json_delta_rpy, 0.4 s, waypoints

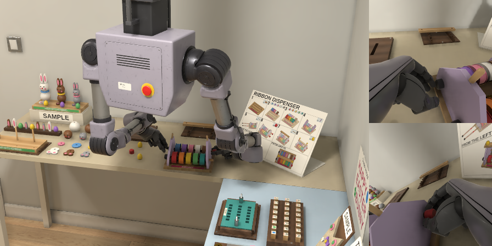R 502 -55 845, -25 91 -33, 97 25 -5, 15, tips 14 33 124, 22 62 124, 5 62 125, -12 43 55, -28 40 51. L 422 168 848, 3 -58 -81, -94 -28 17, 20, tips 15 -29 124, 22 -64 125, 5 -64 125, -11 -40 66, -27 -38 59. Base. Camera -1328 -777 1849, 83 40 -40, 43 -90 0

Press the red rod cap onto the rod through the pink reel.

{"right": {"position": {"x": 0.8, "y": 0.6, "z": 0.0}, "rotation": {"roll": 2.2, "pitch": 0.5, "yaw": 1.2}, "grip": 0.00, "thumb": {"thumb_x": 5.0, "thumb_y": 29.7, "thumb_z": -13.0}, "index": {"index_x": -1.0, "index_y": -15.4, "index_z": -5.5}, "middle": {"middle_x": 0.0, "middle_y": -15.0, "middle_z": -7.0}, "ring": {"ring_x": 0.0, "ring_y": 0.0, "ring_z": -0.1}, "little": {"little_x": 0.2, "little_y": 0.1, "little_z": 0.0}}, "left": {"position": {"x": -1.8, "y": 7.3, "z": 0.1}, "rotation": {"roll": -0.4, "pitch": -0.1, "yaw": -0.2}, "grip": 0.22, "thumb": {"thumb_x": -0.1, "thumb_y": -0.1, "thumb_z": 0.0}, "index": {"index_x": -0.1, "index_y": -2.3, "index_z": 0.6}, "middle": {"middle_x": 0.0, "middle_y": 0.6, "middle_z": 0.0}, "ring": {"ring_x": -0.3, "ring_y": -0.8, "ring_z": -0.8}, "little": {"little_x": -0.2, "little_y": 0.3, "little_z": -0.2}}}
